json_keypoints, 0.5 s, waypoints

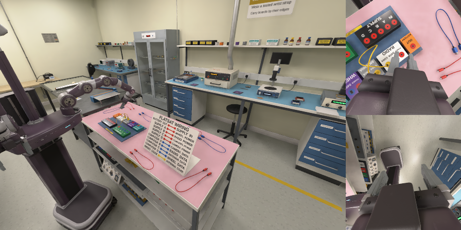R 310 -273 298, 0 0 -100, 0 -100 0, 94. L 159 630 140, -54 -24 -81, -38 92 -2, 24. Base. Camera 1183 -470 773, -33 82 -47, 93 36 -3
{"right": {"points": [310.3, -273.3, 417.6, 310.0, -216.4, 297.5, 310.0, -330.4, 297.6]}, "left": {"points": [223.4, 658.3, 237.2, 150.4, 650.3, 139.7, 167.4, 609.2, 140.5]}, "base": [0.0, 0.0, 0.000]}

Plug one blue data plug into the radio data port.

{"right": {"points": [307.0, -272.8, 418.5, 306.9, -215.8, 298.5, 307.0, -329.8, 298.5]}, "left": {"points": [220.7, 658.4, 237.5, 147.8, 650.5, 140.0, 164.8, 609.5, 140.7]}, "base": [-125.9, 19.7, -0.001]}
